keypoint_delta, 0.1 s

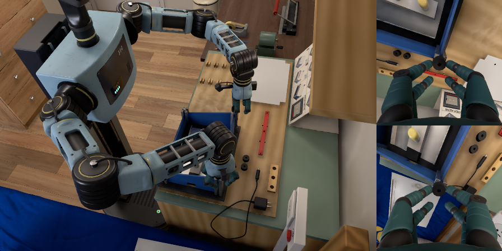R 26 829 418, 0 100 0, 99 0 17, 23, tips 19 -19 131, 19 20 131, -19 19 131, -19 -20 131. L 119 829 705, 0 100 0, -2 0 100, 22, tips 18 19 131, 19 -19 131, -19 -20 131, -19 20 130. Base. Camera 1793, -7 79 61, 100 9 0

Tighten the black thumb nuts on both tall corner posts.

R493500500517500513483501488t500504498i500494499m500494498r500506498 L498501493510499482490499520t500495498i500508498m500508497r500492498 B500500500
